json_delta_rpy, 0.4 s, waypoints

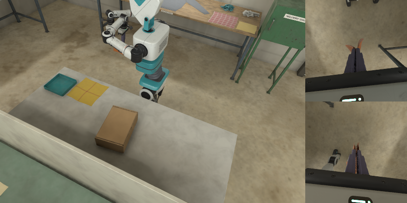R 502 -127 193, -6 -1 -100, 5 -100 0, 5. L 395 -132 193, 6 0 -100, -5 100 0, 2. Base. Camera -532 1346 1327, 23 -61 -75, -90 -42 7

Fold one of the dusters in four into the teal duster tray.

{"right": {"position": {"x": 1.0, "y": -0.6, "z": -0.3}, "rotation": {"roll": 0.3, "pitch": -0.2, "yaw": 0.0}, "grip": 0.03}, "left": {"grip": 0.00}, "base": {"forward": 130.1, "left": 0.0, "turn_left": -0.1}}
